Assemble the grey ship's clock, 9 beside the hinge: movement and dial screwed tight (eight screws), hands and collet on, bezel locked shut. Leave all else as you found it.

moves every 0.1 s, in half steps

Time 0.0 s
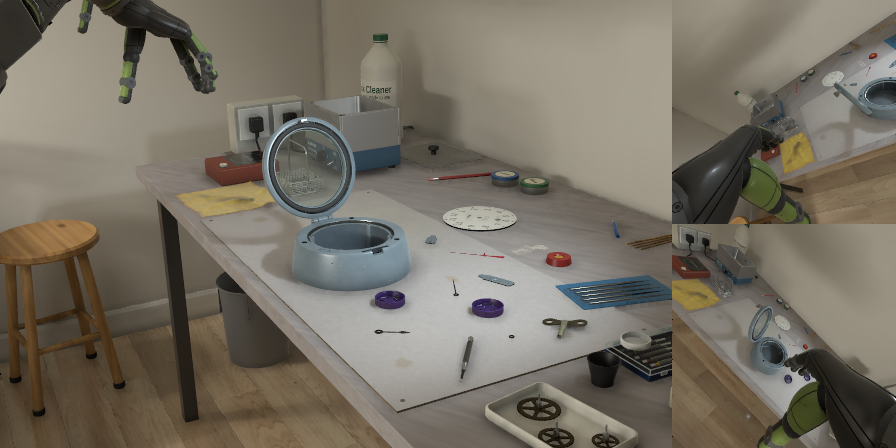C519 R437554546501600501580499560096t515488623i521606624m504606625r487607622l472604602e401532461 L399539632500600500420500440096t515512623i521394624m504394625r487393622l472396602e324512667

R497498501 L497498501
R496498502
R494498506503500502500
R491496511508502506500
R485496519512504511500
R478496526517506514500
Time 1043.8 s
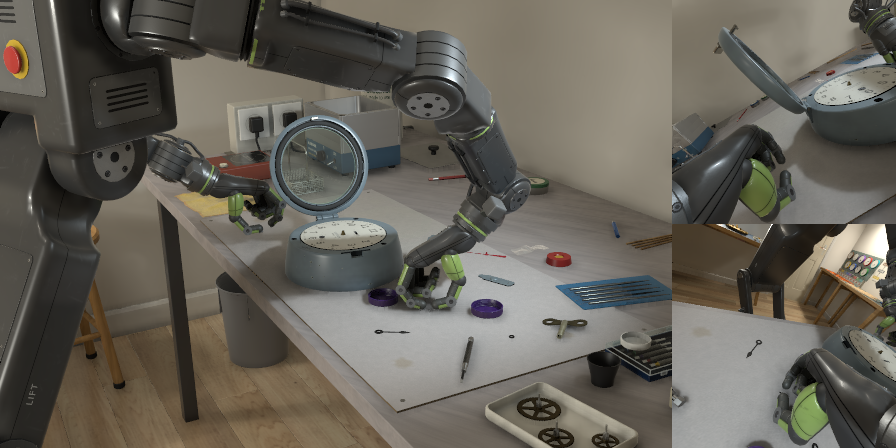C519 R531643541493597476401496513000t518536606i518558608m507544575r490540566l478539560e527548510 L463636621537593492412532463003t517466607i518440607m506457574r490460566l479461559e357566634

hold
hold
hold
hold
hold
hold
hold
hold
hold
hold
R498500499
hold
hold
R497498498
Rt500500501
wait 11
Rt499500500
R498498499
Rt499500501
hold
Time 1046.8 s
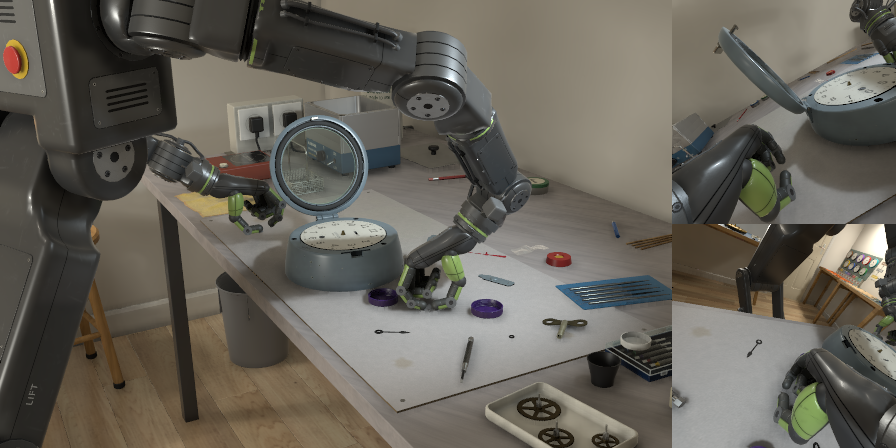C519 R531643541493597476401496513000t517537607i518558608m507544575r490540566l478539560e527548510 L463636621537593492412532463003t517466607i518440607m506457574r490460566l479461559e357566634

hold
R497498498498500499500
R497498498499500497500
Rt500499500
hold
Rt501499500
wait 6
R499498502
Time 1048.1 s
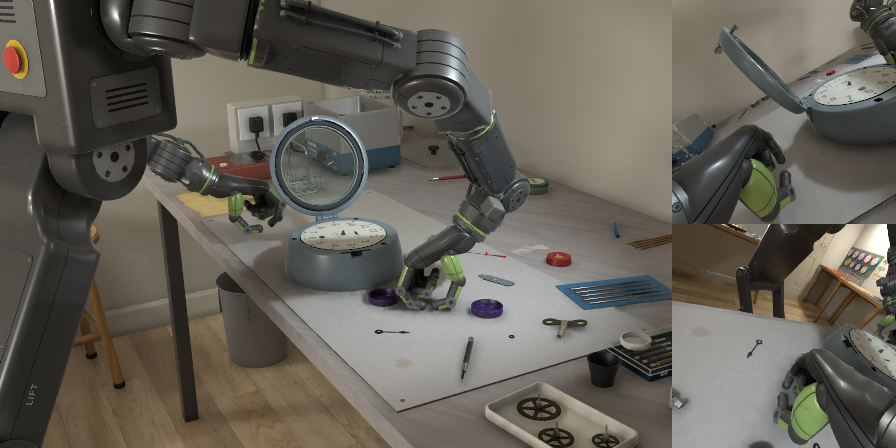C519 R531643541494597476401497513000t518536606i518558608m507544575r490540566l478539560e528547510 L463636621537593492412532463003t517466607i518440607m506457574r490460566l479461559e357566634

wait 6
R497498498t499500500
hold
hold
R498498499
hold
hold
hold
hold
hold
Rt500504500i500495500
hold
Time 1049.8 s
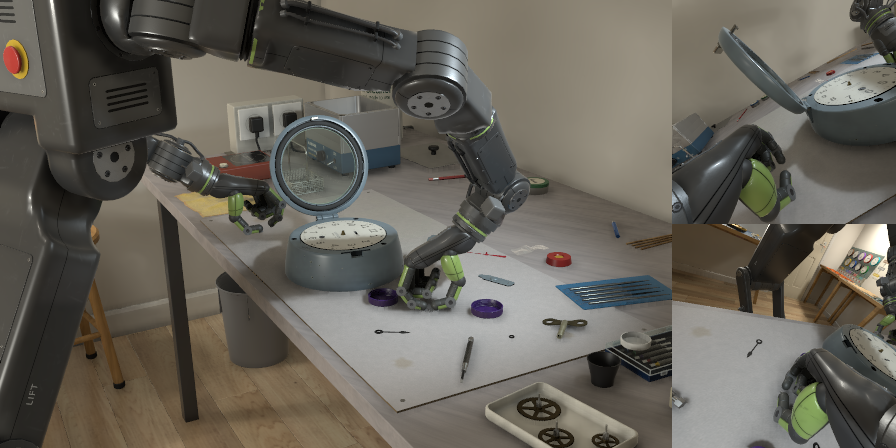C519 R531643541494597476401497513000t517538606i519555608m507544575r490540566l478539560e528547510 L463636621537593492412532463003t517466607i518440607m506457574r490460566l479461559e357566634

Ri500495500
Rt500503500i500496500
Rt500503500
Rt500499500i500499500
Rt501501499i501498498m500500498r500500499l501500499
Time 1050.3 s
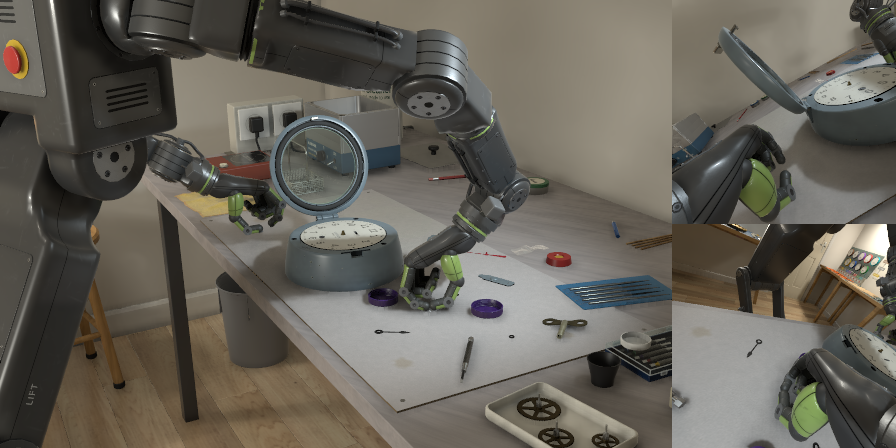C519 R531643541494597476401497513000t517540607i519553609m507544574r490540566l478539560e528547510 L463636621537593492413532463003t517466607i518440607m506457574r490460566l479461559e357566634

R498500499i501497498m500500497r500501498l501500498
Rt500502499m500500497r500500497l501500497
Rm500500497r500500497
Rl500501498
Rr499501499
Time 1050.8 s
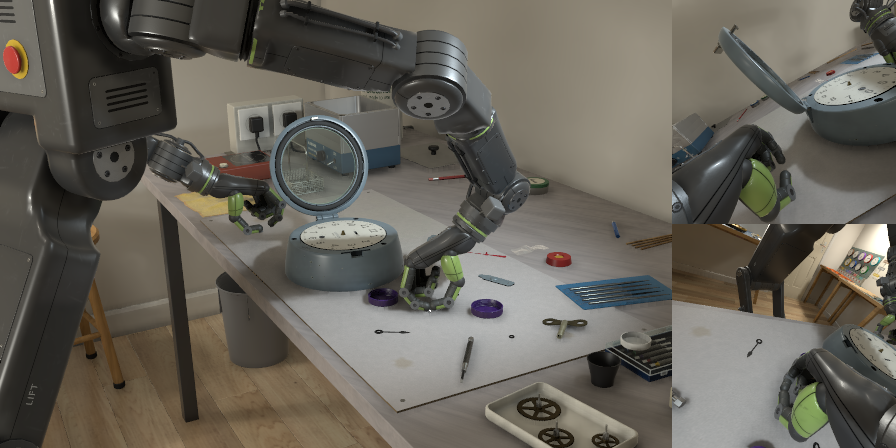C519 R531643541494597476401497513000t518540606i519552608m507544570r490540562l479540556e528548510 L463636621537593492413532463003t517466607i518440607m506457574r490460566l479461559e357566634

hold
hold
Rm500500499
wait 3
R498496499m500500501
hold
R498494499l500499501
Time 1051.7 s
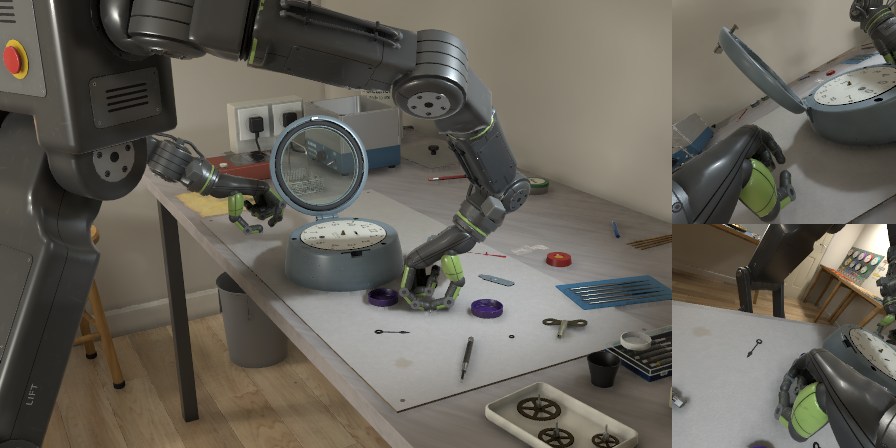C519 R531643541494597476401497513000t517540606i519552608m507544570r490541562l479540556e528547510 L463636621537593492412532463003t517466607i518440607m506457574r490460566l479461559e357566634

Ri500498499r500500501
R497494501
R497494501m500500501
Rt500501500
hold
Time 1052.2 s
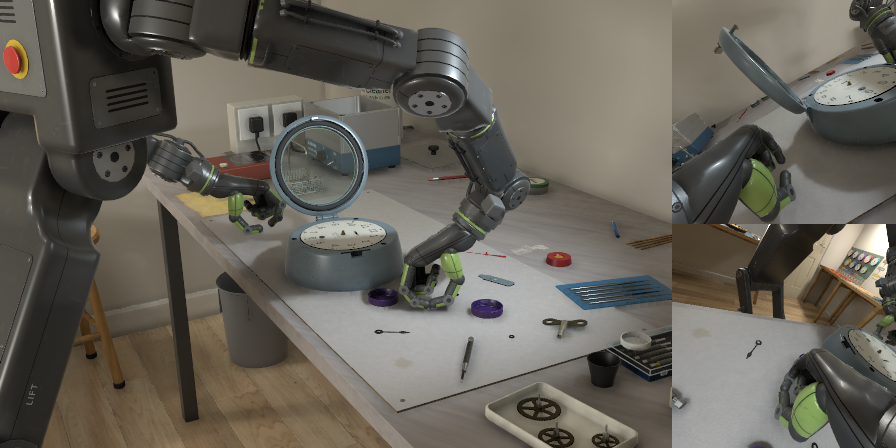C519 R531642541494597476401497513000t517540606i519552608m507544571r490541563l478539557e528547510 L463636621537593492412532463003t517466607i518440607m506457574r490460566l479461559e357566634

hold
hold
hold
hold
R498494496513494502500
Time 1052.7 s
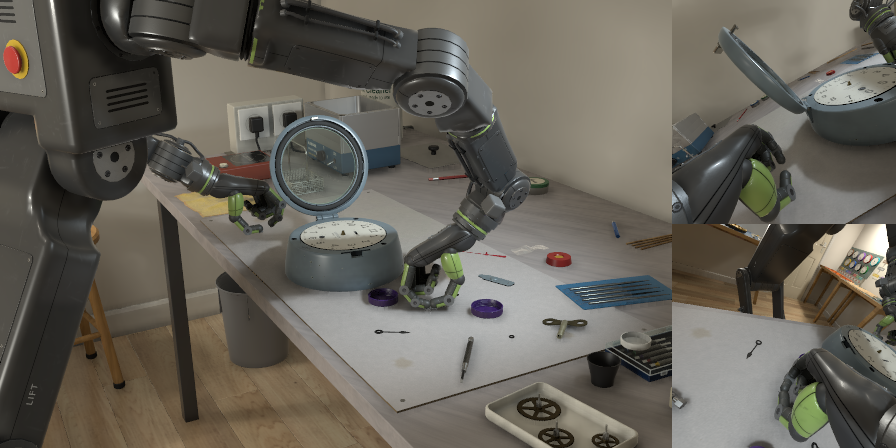C519 R531642541494597477401497512000t517540607i519552608m507544571r490541563l478539557e528547510 L463636621537593492413532463003t517466607i518440607m506457574r490460566l479461559e357566634

R496492495527488506500
R497490493532486507500
R499490494532486507500
R499490494532486507500
R496492495532486509500
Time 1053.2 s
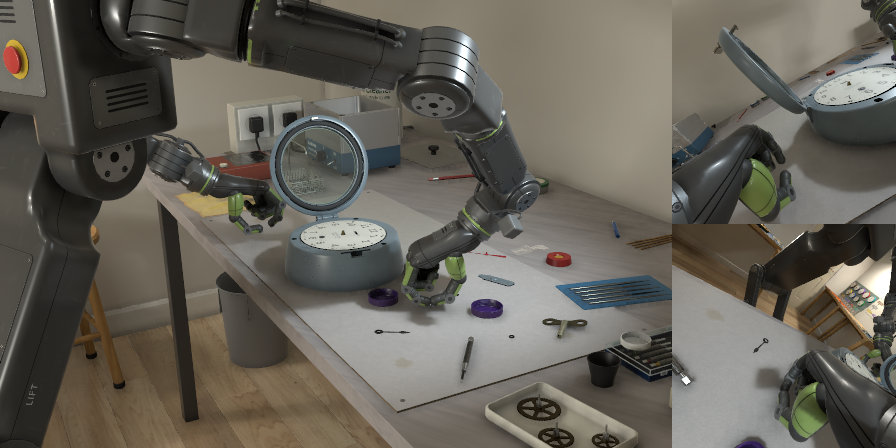C519 R531640541489599505401489497000t517540607i519552608m507544571r490541563l478539557e529545500 L463636621537593492412532463003t517466607i518440607m506457574r490460566l479461559e357566634

R496492495531486508500
R498492496532486507500
R498492496532488507500
R499492494532488507500
R499492494532486507500
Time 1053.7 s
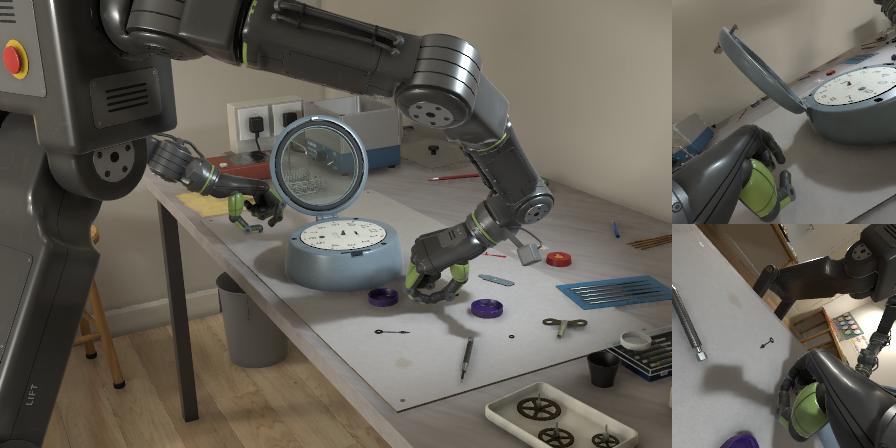C519 R530639541480592532403486481000t517540607i519552608m507544571r490541563l478539557e528547493 L463636621537593492412532463003t517466607i518440607m506457574r490460566l479461559e357566634

R498494496532486507500
R497494498533486508500
R498494496532486507500
R498494496532486507500
R498494499532486507500
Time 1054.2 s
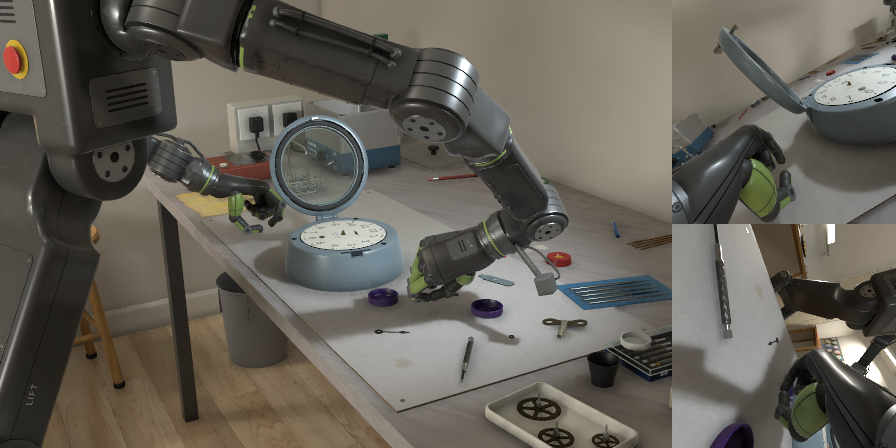C519 R530637541468577555408488464000t517540607i519552608m507544571r490541563l478539557e527550491 L463636621537593492412532463003t517466607i518440607m506457574r490460566l479461559e357566634

R498494499532486507500
R497494498530488506500
R497494498519492503500
hold
hold
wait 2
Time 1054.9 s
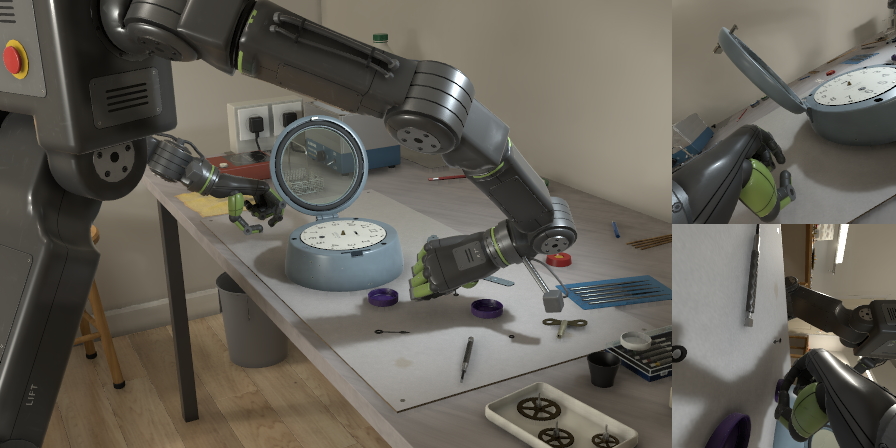C519 R530636541462566565411492455000t517540607i519552608m507544571r490541563l478539557e526554492 L463636621537593492412532463003t517466607i518440607m506457574r490460566l479461559e357566634

R498498499
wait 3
R481474526499498504500
R465448549502496508500
R460438560502496511500
R461442558502496511500
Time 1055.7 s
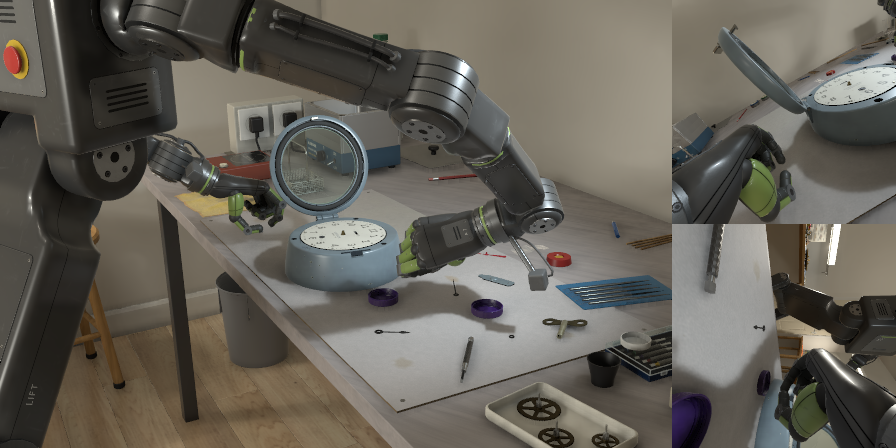C519 R524628549457563564413488453000t517540607i519552608m507544571r490541563l478539557e527551492 L463636621537593492412532463003t517466607i518440607m506457574r490460566l479461559e357566634

R462450564502496508500e508484524
R466460569503498507500
R472478575
R478494577
R481500579
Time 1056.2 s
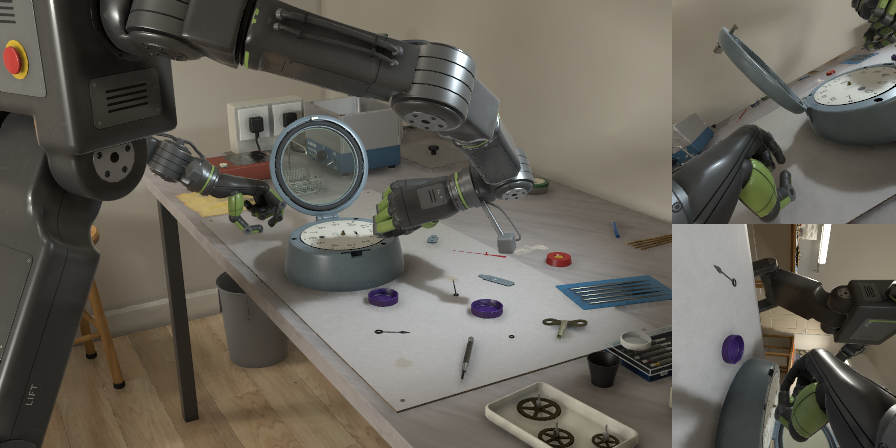C519 R516620569452560564414484451000t517540607i519552608m507544571r490541563l478539557e528550502 L463636621537593492412531463003t517466607i518440607m506457574r490460566l479461559e357566634

R483500580
R483500580
R481500579
R481500579
R482500574
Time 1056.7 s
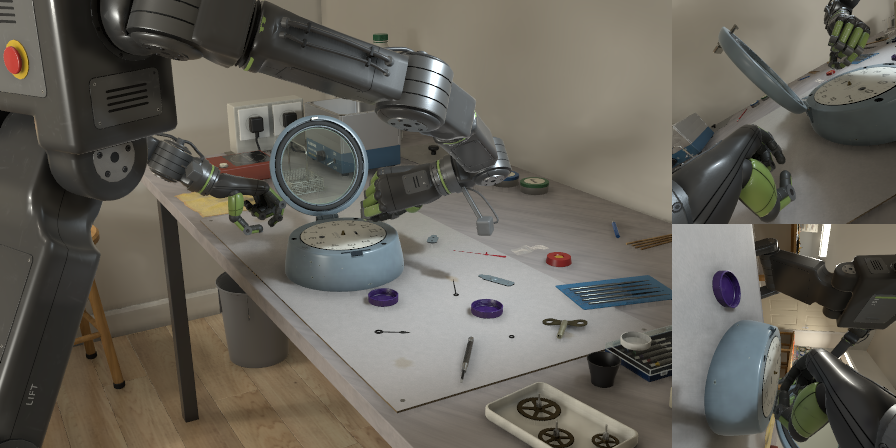C519 R512620591452560564414484451000t517540607i519552608m507544571r490541563l478539557e522555521 L463636621537593492412532463003t517466607i518440607m506457574r490460566l479461559e357566634

R486504558
R491510535
R494514516
R496514502
hold
